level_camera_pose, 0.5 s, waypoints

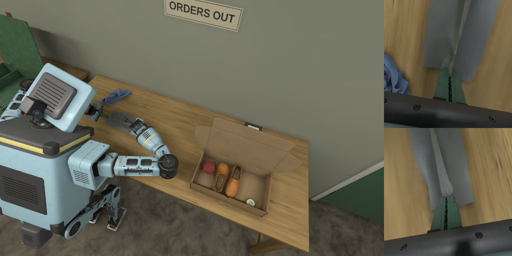R -311 1011 761, -27 77 57, 31 -49 81, 2. L -544 1025 857, 37 85 38, -31 50 -81, 2. Base. Camera 1071, 5 79 61, 100 -6 0
R422753440473577557531451581002 L364756464537585538469550419002 B500500500

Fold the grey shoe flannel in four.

R421758435476582552533456584000 L362759460538583540470552420000
